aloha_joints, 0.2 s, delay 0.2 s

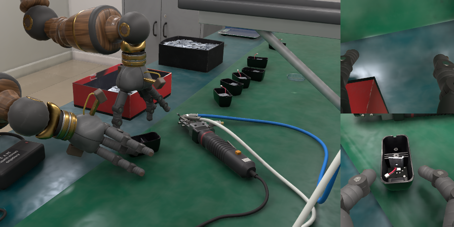R joints 22 -8 60 56 -55 9, 673 22 32, 47 77 -44, 85 -52 0, 54, tips 0 -37 145, 23 103 129, 0 35 147, -23 103 129. L joints 27 -11 73 -8 -100 82, 599 138 29, 0 -3 -100, -21 -98 3, 100, tips 0 59 151, 23 -103 129, 0 -59 151, -23 -96 135. Torso joints 771. Camera 1151 -625 447, -46 80 -39, 86 51 3
[0.471, -0.188, 1.275, -0.136, -1.747, 1.423, 0.79, 0.000, 0.059, 0.151, 0.023, -0.103, 0.129, 0.000, -0.059, 0.151, -0.023, -0.096, 0.135, 0.383, -0.144, 1.043, 0.977, -0.955, 0.158, 0.43, 0.000, -0.037, 0.145, 0.023, 0.103, 0.129, 0.000, 0.035, 0.147, -0.023, 0.103, 0.129, 0.771]

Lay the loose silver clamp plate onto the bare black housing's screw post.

[0.473, -0.189, 1.278, -0.137, -1.750, 1.423, 1.00, 0.000, 0.071, 0.145, 0.023, -0.103, 0.128, 0.000, -0.070, 0.147, -0.023, -0.102, 0.130, 0.383, -0.143, 1.042, 0.977, -0.955, 0.158, 0.39, 0.000, -0.033, 0.145, 0.023, 0.103, 0.129, 0.000, 0.031, 0.147, -0.023, 0.103, 0.129, 0.771]
